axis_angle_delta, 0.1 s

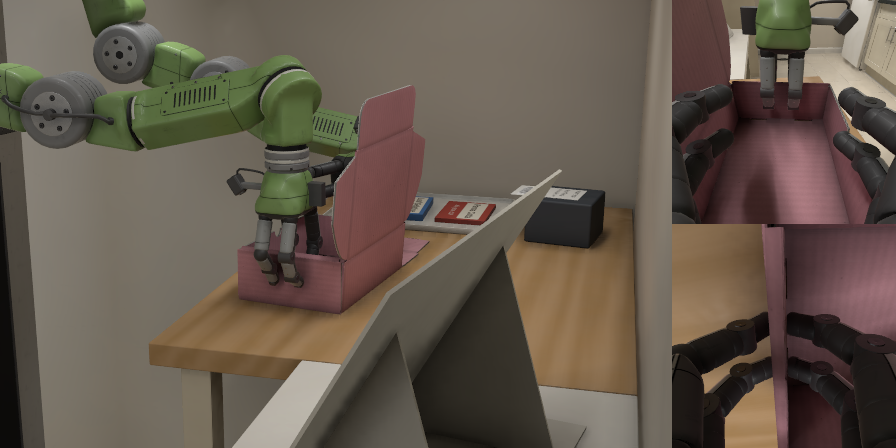R 549 -110 42, 2 0 -100, 6 100 0, 3, tips 19 -12 143, 18 7 142, -18 7 142, -18 -12 143. L 554 42 119, -5 -99 -13, -100 5 -1, 74, tips 19 46 147, 18 -44 147, -18 -47 146, -18 48 147. Base. Camera 1074 -1336 464, -34 91 -25, 94 35 0

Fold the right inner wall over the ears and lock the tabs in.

right position: -0.1 -0.2 -1.2; rotation: 0.33 0.94 0.09 0.7; gripper: 0.0; thumb: 0.0 1.4 -0.7; index: 0.0 -2.1 -1.2; middle: 0.0 -2.1 -1.1; ring: 0.0 2.4 -1.2
left position: -0.3 -5.2 -0.2; rotation: -0.95 0.31 0.09 0.5; gripper: 8.5; thumb: 0.0 0.5 0.0; index: 0.0 -0.6 0.0; middle: 0.0 -0.3 0.0; ring: 0.0 0.4 0.0
base: 0.0 0.0 0.0
